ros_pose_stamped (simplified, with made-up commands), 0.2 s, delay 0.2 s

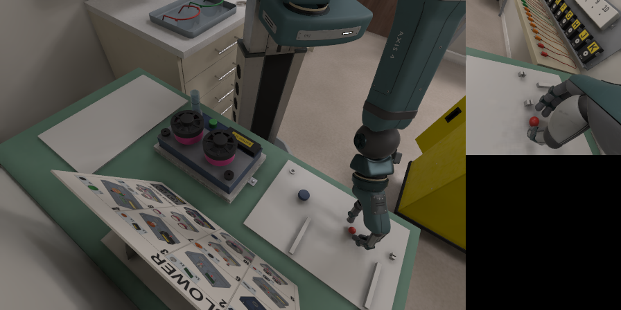R 641 -51 33, 0 0 -100, 99 -11 0, 28, tips 15 25 124, 23 68 125, 6 68 125. Base. Camera 716 -421 563, -54 20 -81, 26 96 6
pose: {position: {x: 0.6408, y: -0.0514, z: 0.0329}, orientation: {x: 0.745, y: 0.667, z: -0.001, w: 0.001}}
gripper: {position: 0.0277}
thumb: {thumb_x: 0.0150, thumb_y: 0.0254, thumb_z: 0.1240}
index: {index_x: 0.0234, index_y: 0.0684, index_z: 0.1254}
middle: {middle_x: 0.0065, middle_y: 0.0678, middle_z: 0.1248}
base: {forward: 0.0000, left: 0.0000, turn_left: 0.000}

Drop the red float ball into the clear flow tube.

pose: {position: {x: 0.6408, y: -0.0513, z: 0.0221}, orientation: {x: 0.745, y: 0.667, z: 0.000, w: 0.002}}
gripper: {position: 0.0280}
thumb: {thumb_x: 0.0151, thumb_y: 0.0251, thumb_z: 0.1241}
index: {index_x: 0.0234, index_y: 0.0686, index_z: 0.1255}
middle: {middle_x: 0.0065, middle_y: 0.0680, middle_z: 0.1249}
